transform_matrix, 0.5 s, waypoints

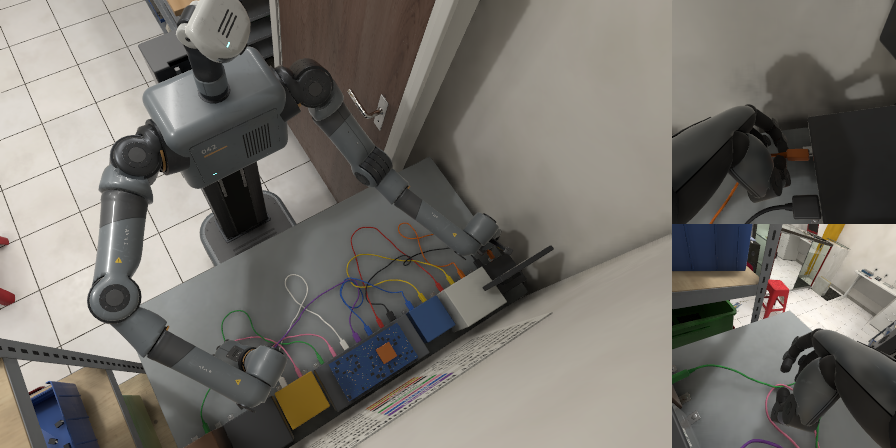R 528 -281 126, 16 -20 -97, -91 -41 -6, 10, tips 17 28 107, 26 65 109, 6 44 75, -13 40 66. L 623 559 34, 34 -14 -93, 32 -91 25, 0, tips 15 -40 105, 24 -52 108, 6 -45 63, -14 -43 56. Base. Camera 674 -149 1342, -26 25 -93, 53 84 7
right matrix: 0.388 -0.909 0.156 0.528 -0.889 -0.413 -0.199 -0.281 0.245 -0.061 -0.968 0.126; gripper: 0.010; thumb: 0.017 0.028 0.107; index: 0.026 0.065 0.109; middle: 0.006 0.044 0.075; ring: -0.013 0.040 0.066
left matrix: 0.884 0.315 0.344 0.623 0.380 -0.914 -0.140 0.559 0.271 0.254 -0.928 0.034; gripper: 0.000; thumb: 0.015 -0.040 0.105; index: 0.024 -0.052 0.108; middle: 0.006 -0.045 0.063; ring: -0.014 -0.043 0.056
base: 0.000 0.000 0.000

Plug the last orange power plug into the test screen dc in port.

right matrix: 0.388 -0.908 0.155 0.530 -0.889 -0.413 -0.197 -0.281 0.243 -0.061 -0.968 0.126; thumb: 0.017 0.028 0.108; index: 0.025 0.065 0.108; ring: -0.013 0.041 0.066
left matrix: 0.888 0.305 0.345 0.635 0.370 -0.918 -0.141 0.551 0.274 0.253 -0.928 0.037; thumb: 0.020 -0.055 0.097; index: 0.022 -0.035 0.096; ring: -0.013 -0.043 0.056
base: 0.000 0.000 0.002
